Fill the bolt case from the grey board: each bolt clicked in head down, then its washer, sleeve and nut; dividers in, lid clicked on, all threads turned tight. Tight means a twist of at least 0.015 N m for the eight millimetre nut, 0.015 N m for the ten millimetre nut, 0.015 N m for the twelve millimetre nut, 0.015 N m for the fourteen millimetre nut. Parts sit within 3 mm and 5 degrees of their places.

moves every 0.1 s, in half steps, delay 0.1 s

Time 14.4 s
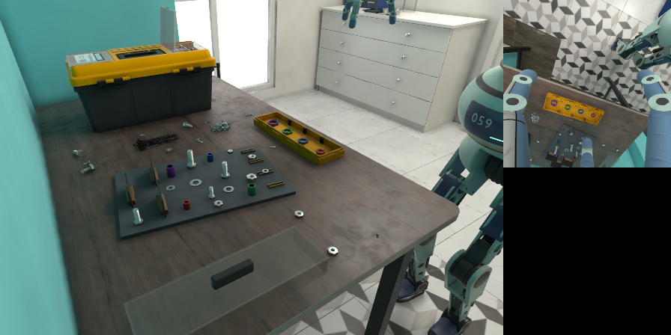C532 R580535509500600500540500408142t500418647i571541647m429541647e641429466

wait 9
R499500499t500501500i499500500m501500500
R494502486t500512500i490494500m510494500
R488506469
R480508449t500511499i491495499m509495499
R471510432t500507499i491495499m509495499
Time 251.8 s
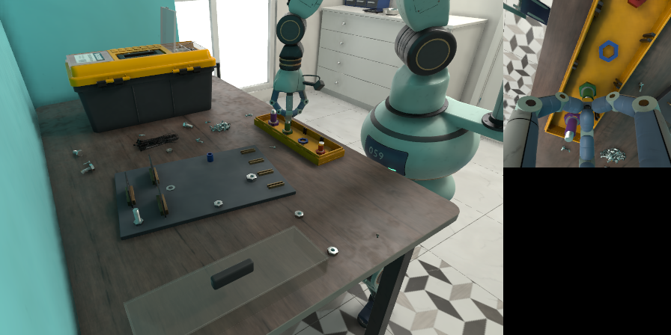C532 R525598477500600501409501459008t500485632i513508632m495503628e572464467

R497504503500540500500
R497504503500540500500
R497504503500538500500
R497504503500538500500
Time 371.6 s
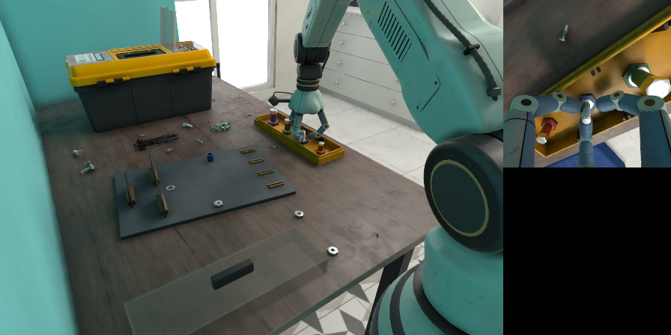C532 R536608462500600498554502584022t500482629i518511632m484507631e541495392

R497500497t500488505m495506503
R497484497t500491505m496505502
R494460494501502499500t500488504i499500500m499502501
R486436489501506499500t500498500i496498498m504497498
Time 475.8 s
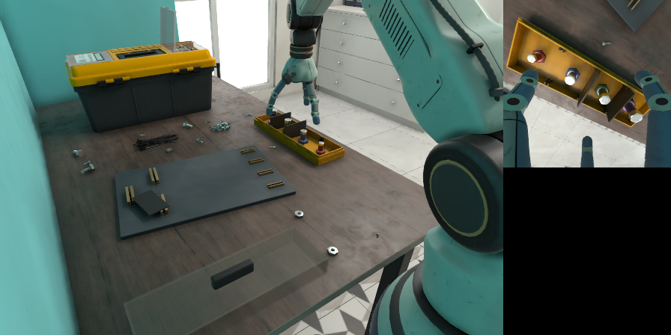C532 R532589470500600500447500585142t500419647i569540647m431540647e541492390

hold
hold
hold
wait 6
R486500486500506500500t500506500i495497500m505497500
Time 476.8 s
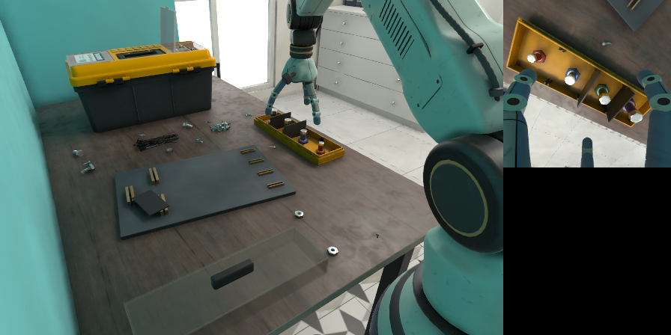C532 R532589470500600500447500585142t500418647i571541646m430541647e541492390

R471500472500514500500t500512500i489494500m510494500
R452500455500522500500t500511500i490494500m510494500
R439500443500528500500t500509500i490494500m509495500
R427500431500534500500t500506500i490494500m509495500
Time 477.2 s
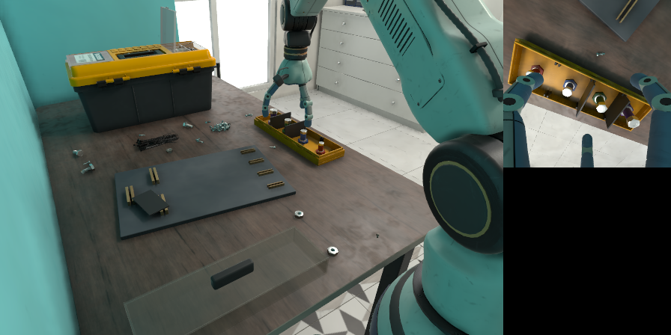C532 R524589462500600500458500591124t500429647i560535647m440535647e537487384

R424500426499536499500t500506500i490494500m509495500
R422500423499536499500t500506500i490494500m509495500
R422500426500536500500t500507500i490494500m509494500
R420500424499538501500t500507500i496498500m509494500
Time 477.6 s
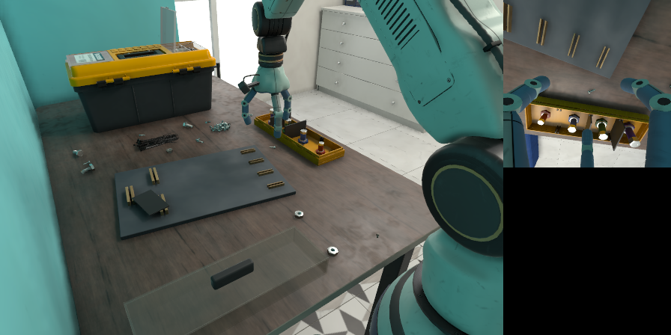C532 R509589448501600500481500598105t500436647i550529647m449530647e531483377

R423500424499536501500t500508500i496498500m503498500
R422500423500536500500t500508500i497498500m504498500
R422500426500538500500t500509500
R420500424499538501500t500500499i495497499m506497499
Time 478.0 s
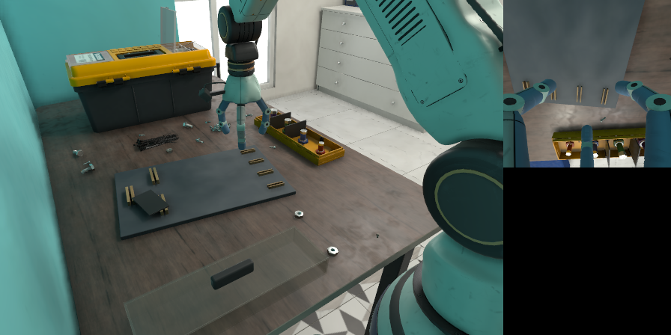C532 R492589432500600500508500600088t500446647i544525647m456526647e525479367

R422502426499536501500t500500499i499499500m502499500
R420500424500536500500t500503499i496498499m504498499
R420500424500538500500t500511499i490495499m509495499
R422500426499538501500t500502500i498499500m502499500
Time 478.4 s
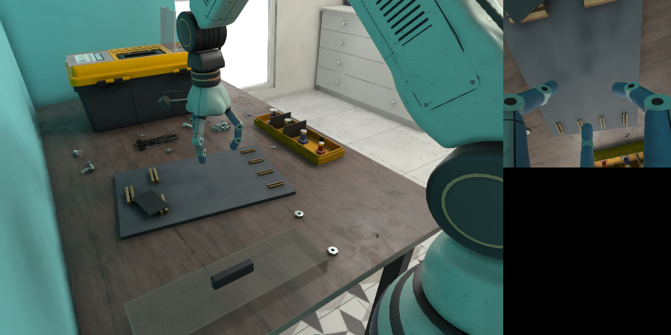C532 R474589415501600500536499593081t500449646i541523646m459524647e519478360

R423502427499536501500t500499501i504502501m496502501
R426504430499534501500
R432508436500532500500t500499500m496502500
R443516447500528500500
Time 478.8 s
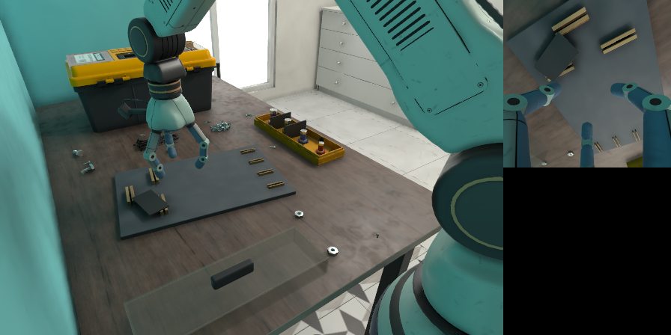C532 R455590398500600500562500579079t500451647i541523647m459524647e511480353

R459522459500522503500
R474524475500516503500
R487522487500510500500
R496514496500506500500
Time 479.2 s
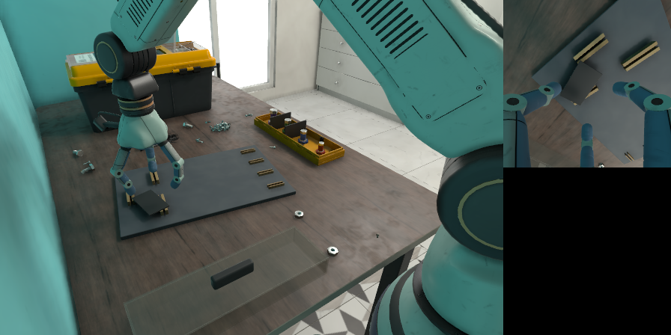C532 R447594390500600500573500569080t500452646i542524647m459524647e507482351

hold
hold
hold
R500512500t500501500i499500500m501499500
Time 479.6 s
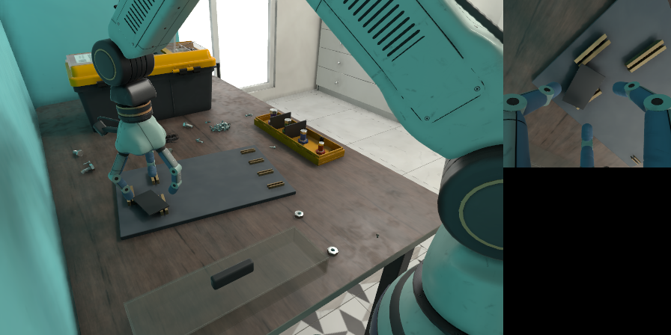C532 R447595390500600500574500567080t500452646i542524647m459524647e506483352

R501526501t500505500i494497499m506497499
R500534500t500501500i499500500m501500500
R500534500t500506499i493496499m507496499
R500528500t500499500i501501500m498501500
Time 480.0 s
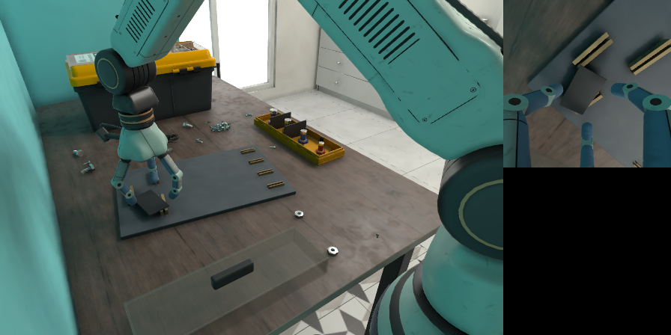C532 R447600390500600500574500567074t500454646i539523646m462522646e505485353

R500520500
R500512500
Ri502501500
hold
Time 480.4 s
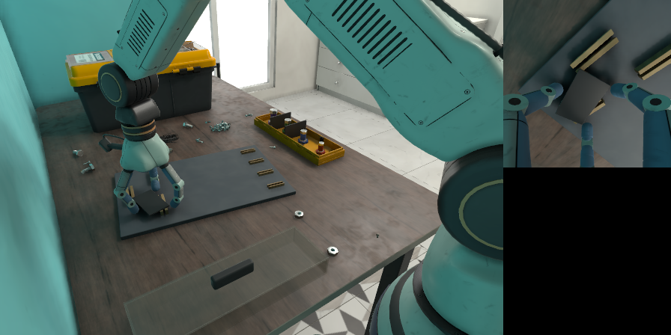C532 R447605390500600500574500567076t500454646i539523646m460523646e503487354

hold
Rt500505500i496497500m504497500
hold
Rt500505500
Rt500505500i496498500m504498500
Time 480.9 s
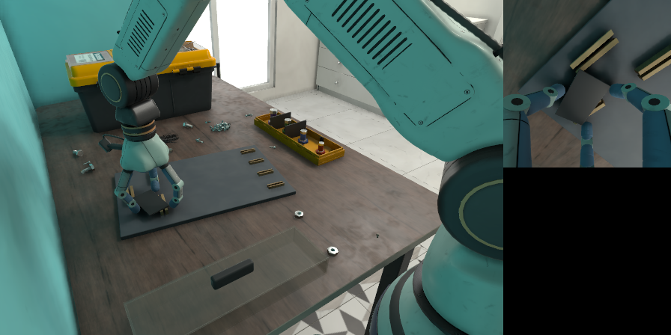C532 R447605390500600500574500567068t500458646i536521646m463521646e503487354

Rt500505500i496498500m504498500
Rt500505500i496498500m504498500
Rt500499500i496497500m499500500
Ri496497500
Ri496497500
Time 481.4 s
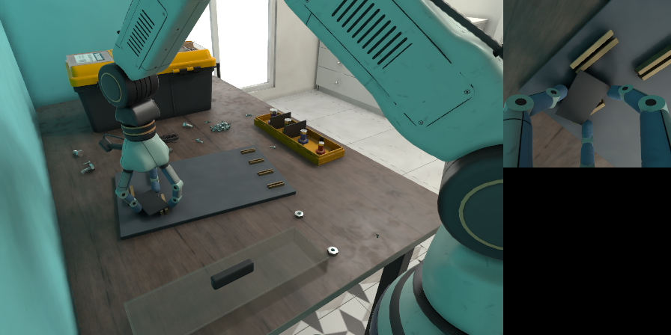C532 R447605390500600500574500567063t500460647i533520647m465520646e503487354

Rt500505499i498498499m504498499
Rt500509498i495496498m509495498
Rt500510498i495496498m510495498
Ri495495498m507495499
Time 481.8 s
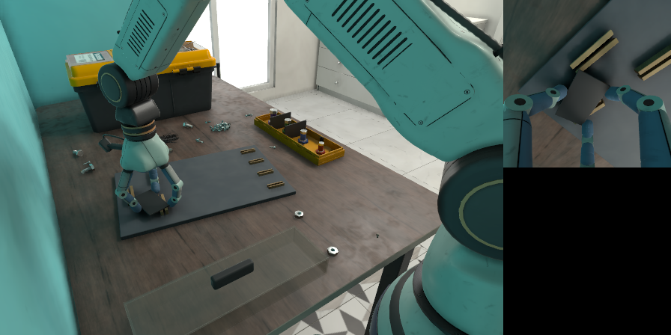C532 R447605390500600500574500567059t500461646i530519646m468520646e503487354

Rm503495500
Ri495494499m502494500
Ri496494499
hold
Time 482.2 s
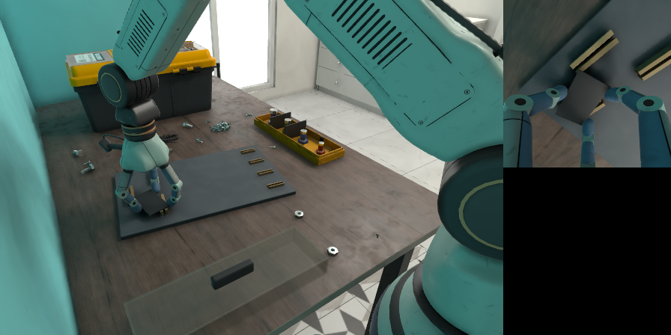C532 R447605390500600500574500567057t500461646i529519646m470519646e503487354

R500494500
R500482500i497494499m502494499
R500468500
R500456500
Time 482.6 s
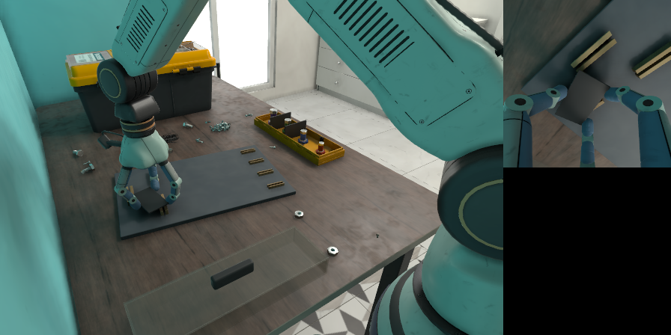C532 R447601390500600500574500567057t500461646i529518646m469519646e505485353

R500448500
R500446500i498493499
R500450500
R500458500
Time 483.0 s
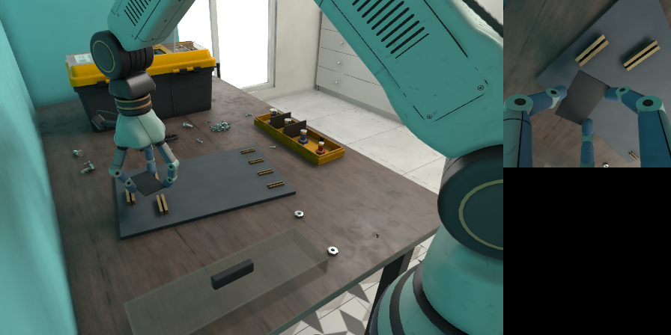C532 R447590390500600500574500567057t500461646i530518646m469518646e509480350

R500472500m501494499
R500488500
hold
R499500501
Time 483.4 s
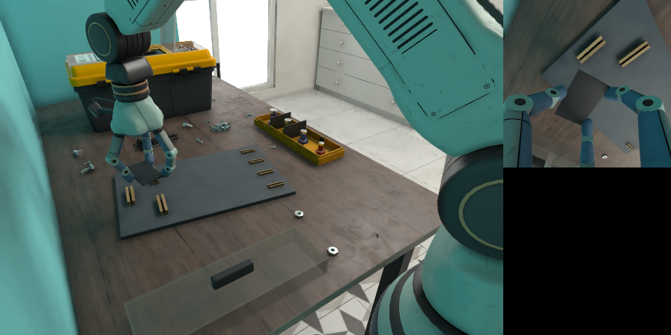C532 R447586390500600500574500567057t500461647i530518646m469518646e510479350

hold
R508500497
R521502490499502501500
R538502481499504501500
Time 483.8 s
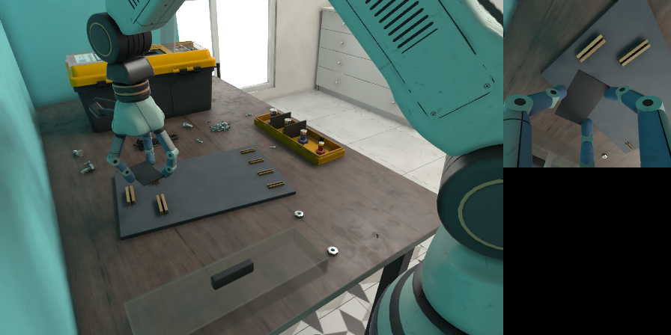C532 R448586389500600500574500567057t500460647i530518646m469518646e510479350

R555504475500506500500
R569504467500508500500
R580504461499510499500
R587504460499510499500
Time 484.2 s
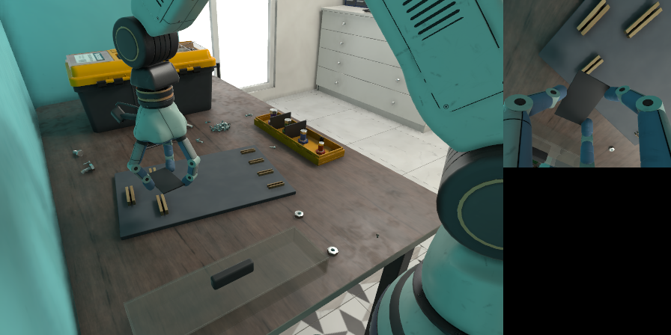C532 R463587382499600500578501562057t500460647i530518646m469518646e520470344

R587506460500510500500
R584506460501510499500
R582506460500510497500
R573506465499508499500
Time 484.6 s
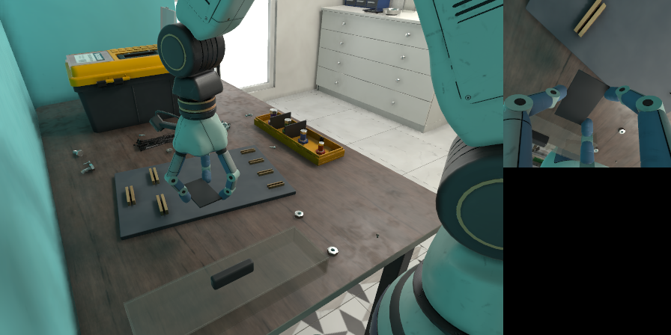C532 R481589373499600500583500556057t500460647i530518646m469518646e531463338

R562506471499506499500
R549506476499506499500
R537508483
R523508488499502499500
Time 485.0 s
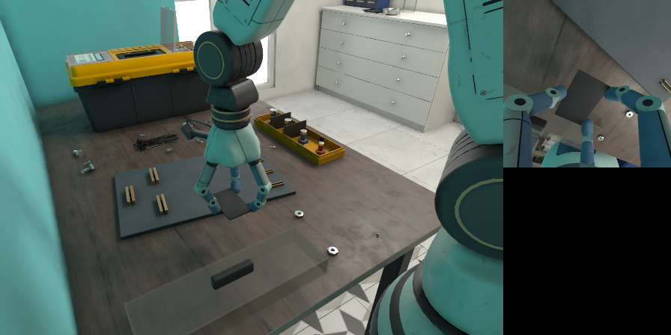C532 R493590368499600500585501552057t500460647i530518646m469518646e537460334

hold
hold
hold
B496500500
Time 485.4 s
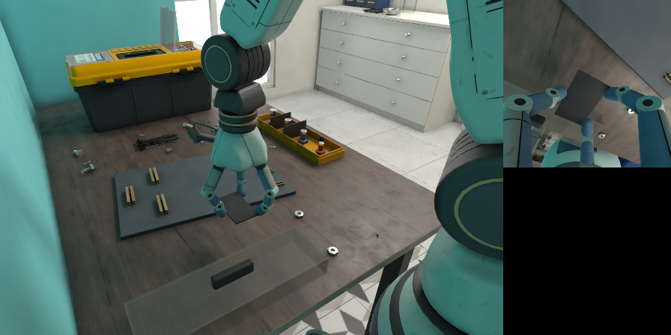C532 R494591367500600499585501552057t500460647i530518646m469518646e537460334

B483500500
R503500500 B468499501
R508498497501500501500 B457499501
B456499501
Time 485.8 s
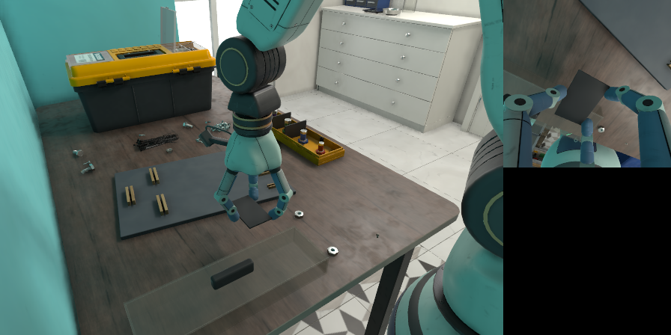C532 R505591363500600499585500552057t500460647i530518646m469518646e548460330

B463500501
B479500500
B491498500
B490494500
